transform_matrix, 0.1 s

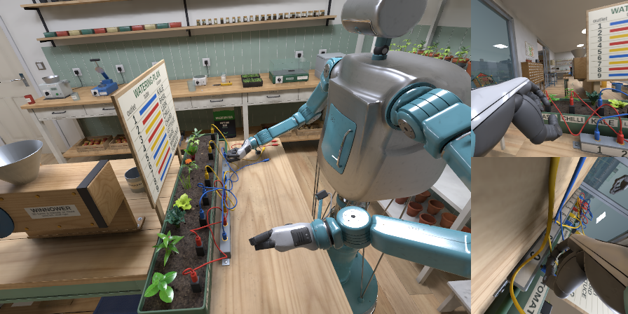R 541 -257 53, 95 -21 -21, 22 98 0, 0, tips 16 42 104, 21 50 107, 7 43 65. L 443 334 171, 63 -43 -65, -76 -50 -41, 12, tips 17 -28 106, 17 -66 108, 6 -44 74. Base. Camera 481 696 652, 1 -84 -54, -100 3 -7
right matrix: -0.206 0.215 0.955 0.541 0.047 0.977 -0.210 -0.257 -0.977 0.001 -0.211 0.053; gripper: 0.000; thumb: 0.016 0.042 0.104; index: 0.021 0.050 0.107; middle: 0.007 0.043 0.065
left matrix: 0.150 -0.762 0.630 0.443 -0.750 -0.503 -0.429 0.334 0.644 -0.408 -0.647 0.171; gripper: 0.012; thumb: 0.017 -0.028 0.106; index: 0.017 -0.066 0.108; middle: 0.006 -0.044 0.074
base: 0.000 0.000 0.000

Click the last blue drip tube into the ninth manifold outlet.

right matrix: -0.206 0.215 0.955 0.542 0.047 0.977 -0.210 -0.257 -0.977 0.001 -0.212 0.053; gripper: 0.003; thumb: 0.017 0.033 0.107; index: 0.018 0.062 0.108; middle: 0.007 0.042 0.072
left matrix: 0.150 -0.762 0.630 0.443 -0.750 -0.503 -0.429 0.334 0.644 -0.408 -0.647 0.170; thumb: 0.017 -0.027 0.106; middle: 0.006 -0.044 0.073
